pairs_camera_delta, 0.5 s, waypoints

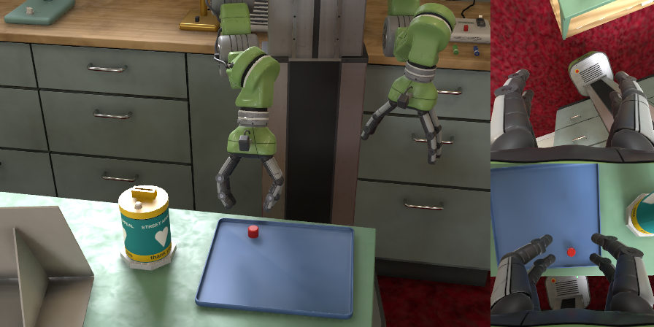R 8 75 1375, -5 99 14, -98 -7 17, 58, tips 18 -37 147, 18 37 147, -18 37 147, -18 -37 147. L 326 -43 1481, -13 87 48, -85 -34 40, 126, tips 18 74 147, 18 -74 147, -18 -74 147, -18 74 147. Base. Camera 867, -1 -86 -52

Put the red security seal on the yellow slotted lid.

R: position x=+6 y=+16 z=+10 rotation rx=-0.8 ry=-2.5 rz=-0.6 grip=+1 thumb thumb_x=+0 thumb_y=+0 thumb_z=+1 index index_x=+0 index_y=+0 index_z=+0 middle middle_x=+0 middle_y=+0 middle_z=+0 ring ring_x=+0 ring_y=+0 ring_z=+0 | L: position x=+0 y=+0 z=+0 rotation rx=-0.1 ry=+0.0 rz=+0.0 | base forward=+0 left=+0 turn_left=+0.0
